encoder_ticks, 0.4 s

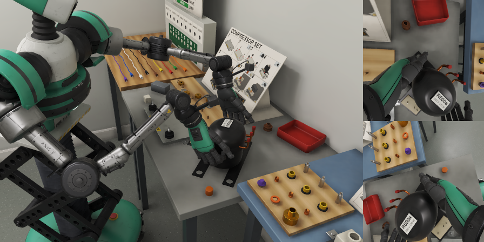R joints 50 9 -41 97 19 -93 147, 598 23 900, 50 68 -53, 19 -69 -70, 0, tips 65 96 80, 24 81 104, 4 91 113, -14 83 107, -31 68 91. L joints 73 43 -62 86 77 -71 109, 613 119 899, 2 -82 -56, -45 -51 73, 0, tips 64 -96 80, 24 -82 105, 4 -91 113, -14 -81 107, -31 -69 91. Torso joints 218. Base. Camera 667 -755 1485, -21 81 -55, 97 25 -1
2611,2154,1585,3153,2264,994,3718,0,65,96,80,24,81,104,4,91,113,-14,83,107,-31,68,91,2883,2541,1338,3028,2927,1235,3283,0,64,-96,80,24,-82,105,4,-91,113,-14,-81,107,-31,-69,91,218,0,0,2048

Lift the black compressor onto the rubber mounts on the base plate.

2622,2146,1579,3199,2271,963,3746,0,64,96,80,24,81,104,5,72,110,-13,70,104,-31,68,91,2891,2562,1353,3096,2940,1216,3322,0,64,-96,80,23,-74,104,5,-71,109,-13,-77,106,-31,-69,91,219,0,0,2048
